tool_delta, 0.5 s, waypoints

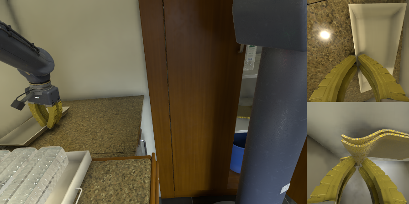R 630 583 996, 4 68 74, -99 -6 11, 6. L -428 340 567, -17 98 3, -97 -18 18, 2. Camera 639, -4 45 89, 100 9 0

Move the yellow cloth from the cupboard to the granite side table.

R531509448505499495501 L493524511501503482515
